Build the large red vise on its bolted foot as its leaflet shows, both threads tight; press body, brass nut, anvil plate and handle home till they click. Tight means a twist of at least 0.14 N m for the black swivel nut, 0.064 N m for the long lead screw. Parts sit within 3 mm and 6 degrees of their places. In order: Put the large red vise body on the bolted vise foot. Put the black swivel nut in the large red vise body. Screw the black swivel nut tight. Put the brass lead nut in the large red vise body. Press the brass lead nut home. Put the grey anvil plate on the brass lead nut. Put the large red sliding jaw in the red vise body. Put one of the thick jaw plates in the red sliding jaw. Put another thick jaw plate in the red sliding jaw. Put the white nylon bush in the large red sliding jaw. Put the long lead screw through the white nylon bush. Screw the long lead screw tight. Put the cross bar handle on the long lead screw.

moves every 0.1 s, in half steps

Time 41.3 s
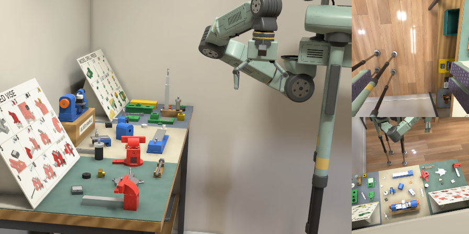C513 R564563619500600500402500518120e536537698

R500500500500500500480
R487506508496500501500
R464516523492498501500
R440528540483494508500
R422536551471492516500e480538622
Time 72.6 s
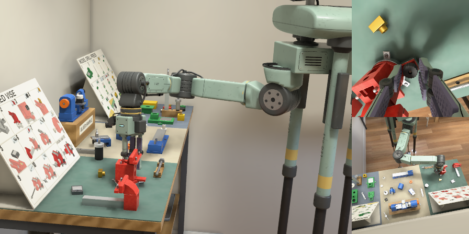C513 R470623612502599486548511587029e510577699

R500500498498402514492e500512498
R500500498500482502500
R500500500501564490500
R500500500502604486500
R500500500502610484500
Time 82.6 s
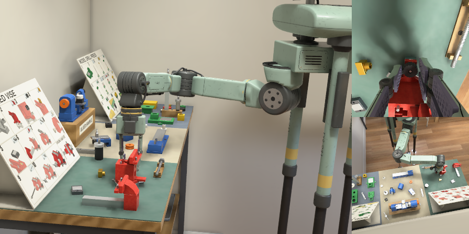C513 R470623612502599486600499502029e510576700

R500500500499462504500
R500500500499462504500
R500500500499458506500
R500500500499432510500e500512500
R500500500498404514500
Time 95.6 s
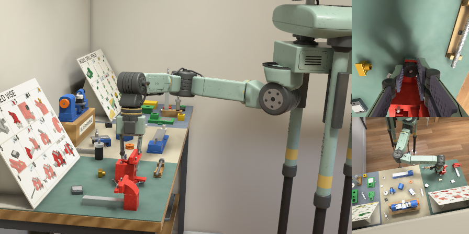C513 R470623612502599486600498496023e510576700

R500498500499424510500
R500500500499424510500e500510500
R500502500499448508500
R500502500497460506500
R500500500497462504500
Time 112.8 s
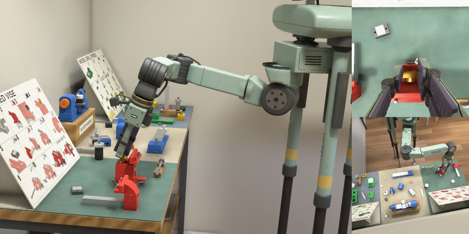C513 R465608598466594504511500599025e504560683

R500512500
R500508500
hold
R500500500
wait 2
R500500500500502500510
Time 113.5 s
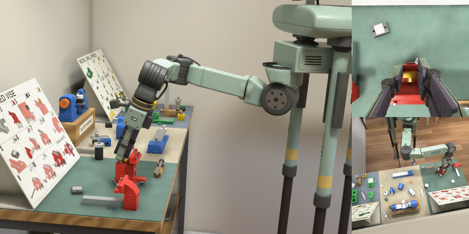C513 R465610598466594504511500599025e504561683

R500500500500502498506
hold
hold
R500494500
R500486500
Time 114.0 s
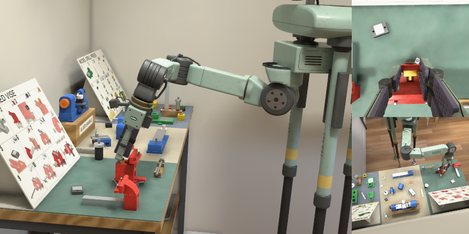C513 R465609598466594504512500599031e504561683

R494488497499498504469
R483498491499498508500
R481504491501498508500
hold
R498500500
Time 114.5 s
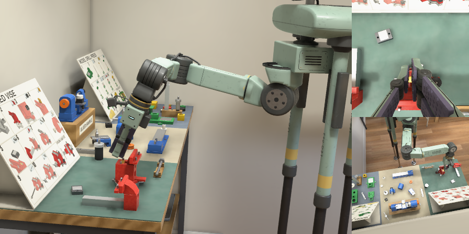C513 R462608596462592504511500599000e504560682

hold
hold
hold
R500508500
R500518500
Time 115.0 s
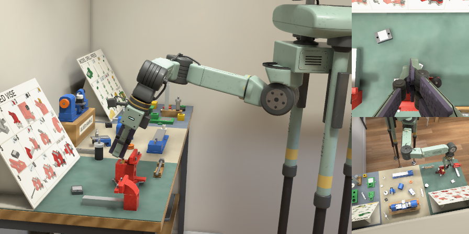C513 R462609596462592504511500599000e504560682

R500522500
R500522500
R500522500
R500530500
hold
hold
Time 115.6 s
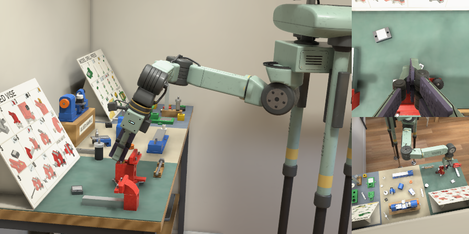C513 R462611596461592504511501599000e503562682

R500516500
R500504500500500500500
R500500500
R502498500
R508482499
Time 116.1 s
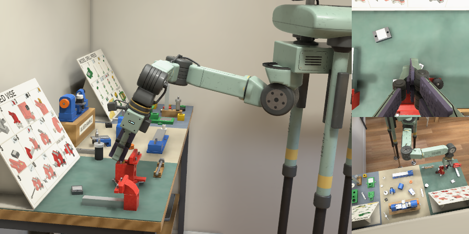C513 R462611596462592504511500599000e504561682

R512464498
R501466490501496496500
R481482481501494492500
R452504471502490486500
R433518464502486484540
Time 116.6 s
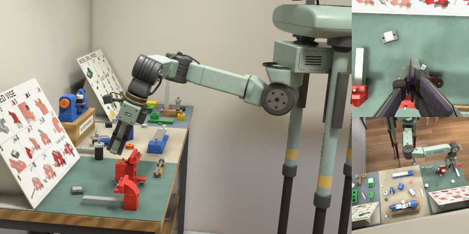C513 R459606593467594503506499600000e502559677

R436524466503484480540
R448520472503482478540
R463516480502480476540
R468514483500478476540
R457520477499480478532
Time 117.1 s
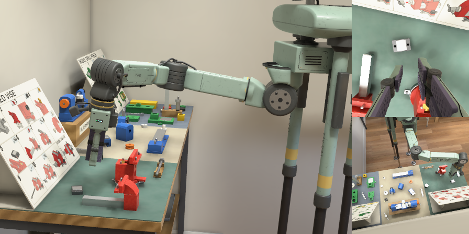C513 R445611586488599501489497599031e499563661

R442530469499482482500
R452536473498488486500
R470532483499492492500
R485518494500496498500
hold
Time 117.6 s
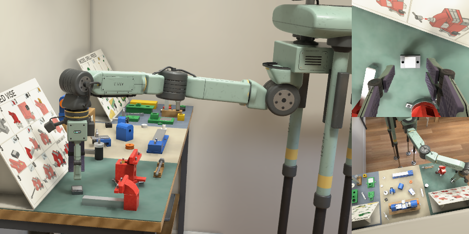C513 R435618580500600500478500598054e499567643

hold
R500500500
R500504500500500500500
R500518500
R498532500
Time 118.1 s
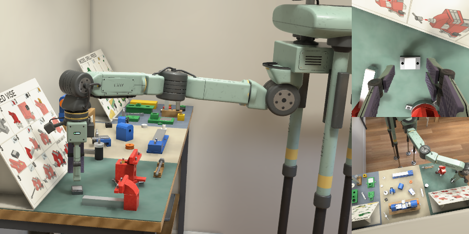C513 R435619580500600500478500598054e499568643

R498538500
R500538500
R500534500
R500528500
R500516500
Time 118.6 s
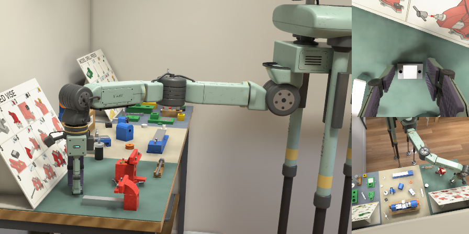C513 R435629580500600500478500598054e499572644

R500506500
hold
R500500500500500500460
R500500500500500500460
R500500500500500500460
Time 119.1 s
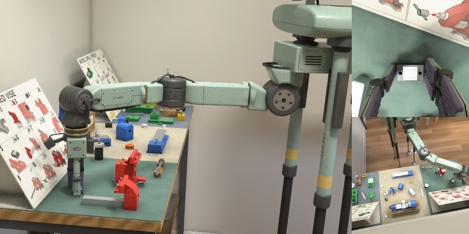C513 R435630580500600500478500598047e499573644

R500498500500500500460
R500500500500500500460
R500500500500500500490
R500500500500500500490
R500500500500500500490
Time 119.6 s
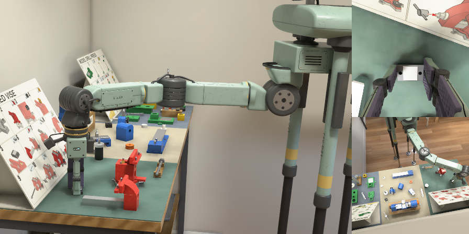C513 R435629580500600500478500598043e499573644

hold
hold
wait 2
R509478505500502500500
R520454513500506500500
R539434526500512500500
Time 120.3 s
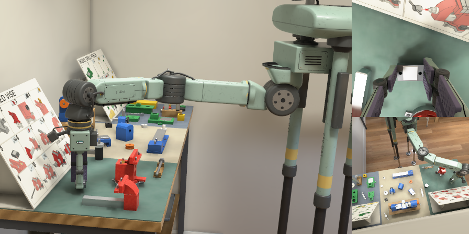C513 R438623582499600500481500598043e499571648

R557430539500518500500
R570430545498524498500
R576434548498528498500e508478582
R580452546501528496500e513482577
R580472544500524498500e517468573
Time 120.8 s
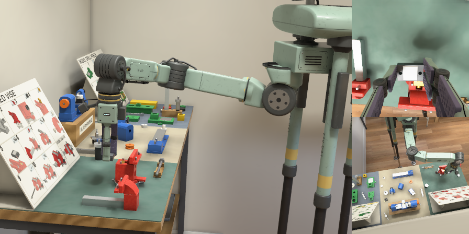C513 R457608594499600500504500600043e500564670

R562496531500518498500e516474555
R539514520501512496500
R517516509
hold
hold
hold
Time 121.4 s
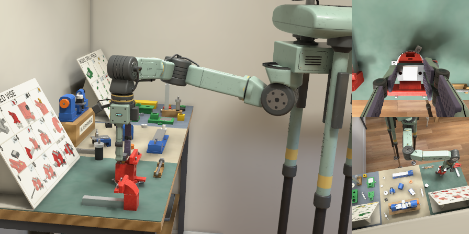C513 R464609598500600500511500599043e503561679

hold
R500502500
R500504500500500498500
R500506500
R500506500
R500506500
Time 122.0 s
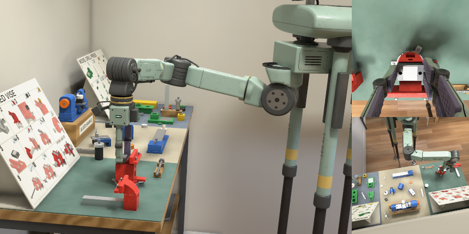C513 R464611598501600500511500599043e502562679

R500506500
hold
hold
hold
R500508500
R500514500
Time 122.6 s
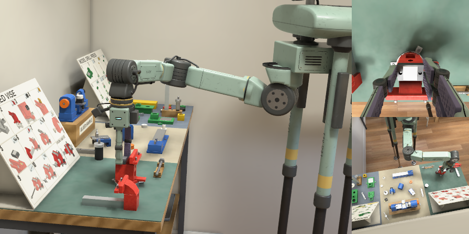C513 R464612598501600500511500599043e502562679

R500518500
R500526500
hold
hold
R500532500
R500538500
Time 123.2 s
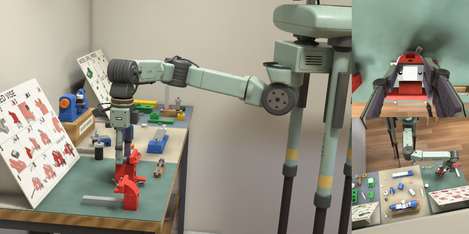C513 R465612598500600500511500599043e502563679

R500542500
R500546500
hold
hold
R500532500
R500520500500500498500
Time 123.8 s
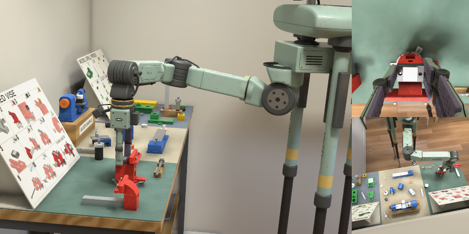C513 R465613598500600500511500599043e502563679

R500510500500500500500
R500502500500500500511
R500500500
hold
hold
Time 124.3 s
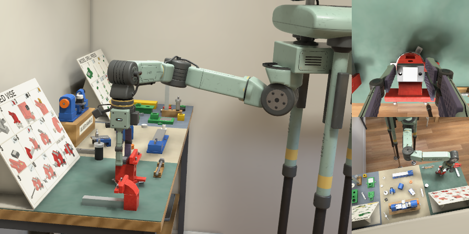C513 R465613598500600500511500599054e502563679

R500496500
R500476500
R501454496500500502500
R505444482500500514500
R509446465498500524500
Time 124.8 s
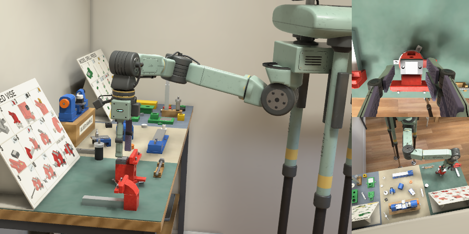C513 R465605596496600499511501599054e503558679

R514456445495500532500
R520468432493500535496
R530486418493500535500
R542506409497500532500e492484444
R547532412502500529500e489494426
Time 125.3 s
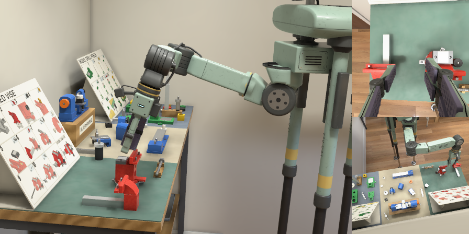C513 R472598577466594495509508599050e503550670

R549548418506502525500
R548556424511504524500
R545556430515504522500
R528548448511502520500
R511538467506500517500
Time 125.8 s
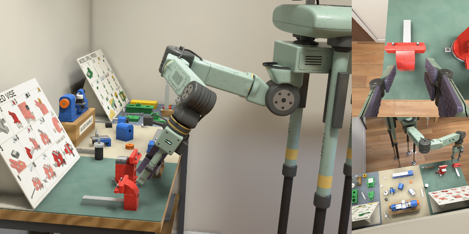C513 R484612558446584505511501599050e502550644

R502522488503500509500
R501508496502500502500
R500500500
hold
hold
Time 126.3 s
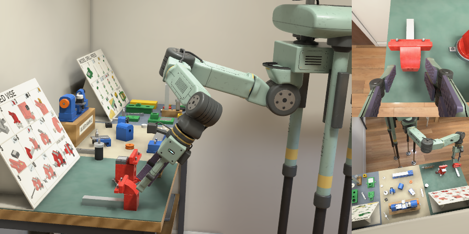C513 R484615556443582506511500599050e503551640

hold
R490516502
R479530503
R475536502
R475532502
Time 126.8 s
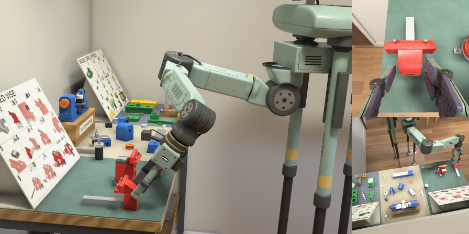C513 R480621557443582506511500599050e502554641

R479530503
R483526504
R490516501
hold
hold
R500500500500500500460
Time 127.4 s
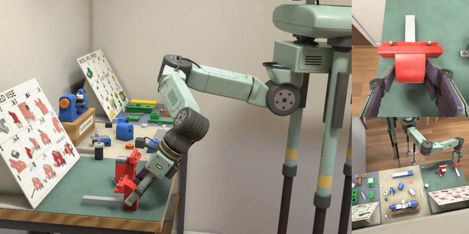C513 R477625557443582506511500599050e501557641

R500500500500500500460
R500500500500500500460
R500500500500500500460
R500500500500500500461
hold
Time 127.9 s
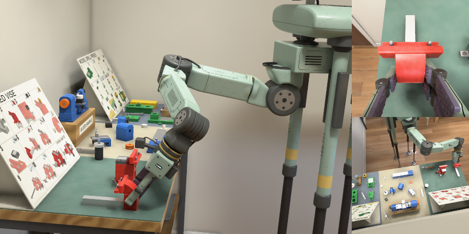C513 R477625557443582506511500599038e501557641

hold
hold
hold
hold
R509484505
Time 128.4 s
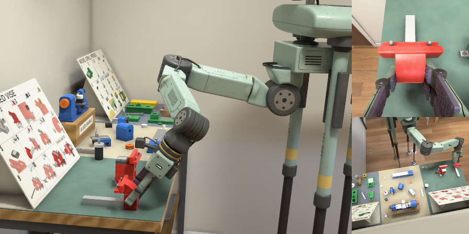C513 R477625557443582506511500599037e501557641

R524470514498500500500
R550464528494498497500
R573470539490498497500
R584474545487496494500
R588476546485496492500
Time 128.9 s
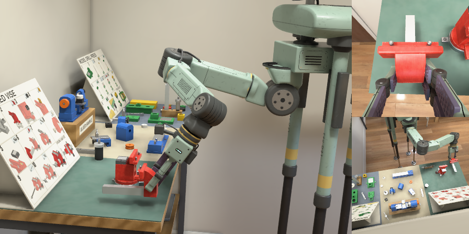C513 R491617565445583499508507599037e501552652

R590478548487496490500
R587480551495498491500
R574488562507502495500
R556498571516506500500
R533510576519506509500
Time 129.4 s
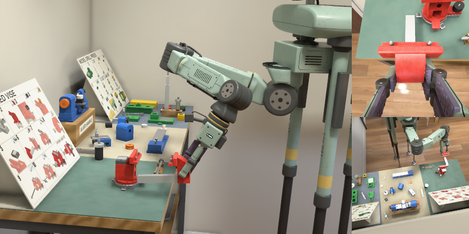C513 R512614581449586498509507599037e503548661

R513520575516506515500
R492524555511504510500
R477520533
R480512515
hold
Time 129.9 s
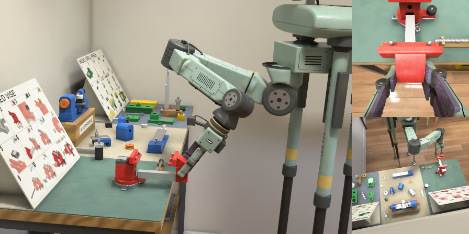C513 R510619593443582506511500599037e504547667

hold
hold
R498500500500500502500
R494504499
R492504499
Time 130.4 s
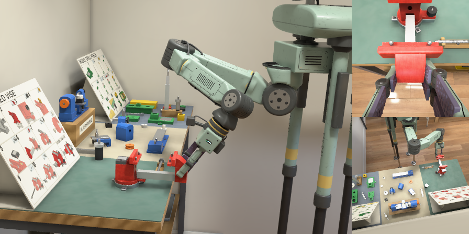C513 R509619593443582506511500599037e504547667

hold
R498500502
R496500501
R490500501
R488500500
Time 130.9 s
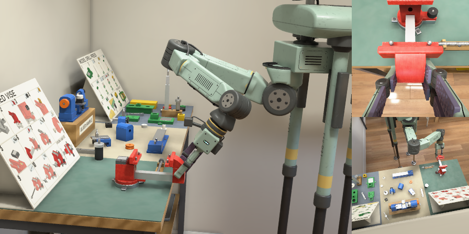C513 R508619593443582506511500599037e504547668

R488500500
R492498501
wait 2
R500500500
hold
R492500501
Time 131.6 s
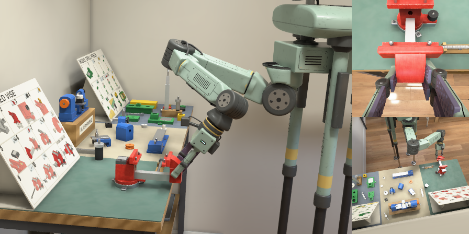C513 R506619593443582506511500599037e504547669

R477500503
R465498505
R461498504
R461500504
R461500504
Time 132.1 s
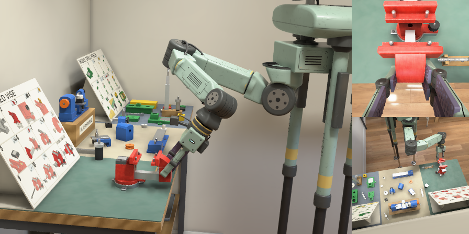C513 R497619594443582506511500599037e505547674

R461500504
R461500504
R471500504
hold
R498500500
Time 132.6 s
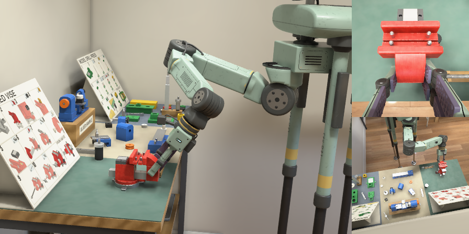C513 R489619595443582506511500599037e505548677

hold
hold
R500500500500500500512
hold
hold
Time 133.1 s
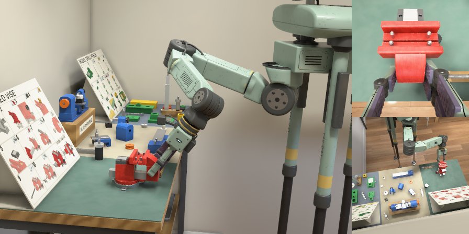C513 R489619595443582506511500599045e505548677

hold
hold
hold
R508490499
R521472497
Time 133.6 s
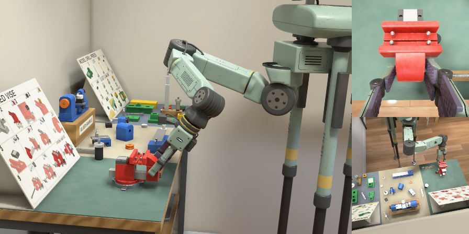C513 R490618595443582506511500599049e505548677

R526454500499500496500
R524448504494498489500
R506444515485496482500
R479438529472492474500
R449434545468490483471
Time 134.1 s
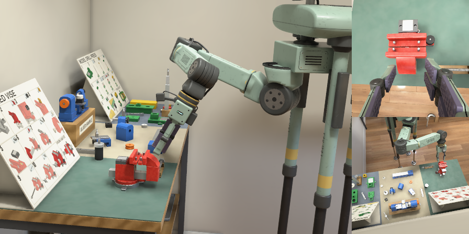C513 R491602599455589491508513599049e511547691

R425436558471492502500
R413448566482496513500
R408466573498500514500
R407484579509504507500
R409500583514504500500
